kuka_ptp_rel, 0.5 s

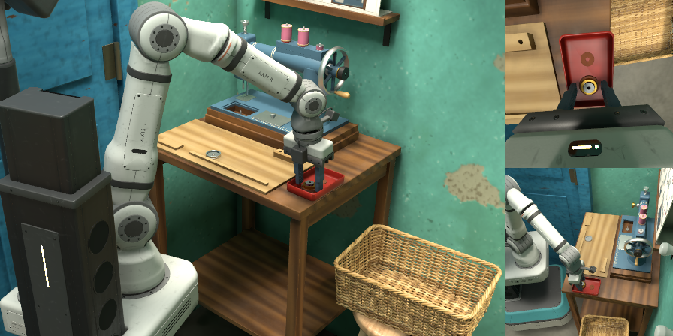R joints 46 7 118 5 49 -31, 376 -303 24, 12 -3 -99, -30 -95 0, 46. Torso joints 224. Base. Camera -974 -716 793, 82 34 -46, 39 -92 1

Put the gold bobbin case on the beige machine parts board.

PTP_REL {A1 -1.32, A2 2.16, A3 -3.26, A4 -3.47, A5 5.57, A6 3.47}
GRIP(39.8)
